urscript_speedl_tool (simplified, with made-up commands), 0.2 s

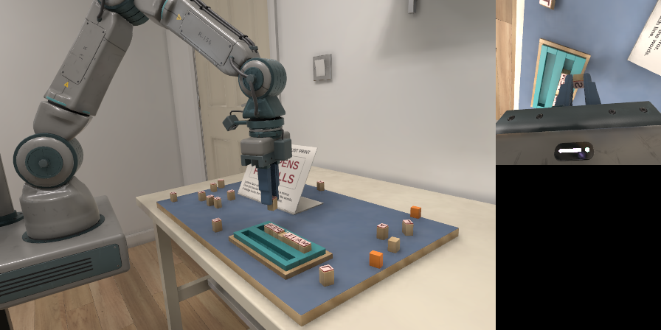R 29 202 606, 0 100 1, 56 -1 83, 16. Base. Camera 299, -2 22 98, 100 7 0

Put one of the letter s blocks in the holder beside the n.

speedl(in_tool([0.027, -0.057, 0.025, -0.01, -0.03, 1.17]), a=5)
rq_move(255)
set_base([0.000, 0.000, 0.00])
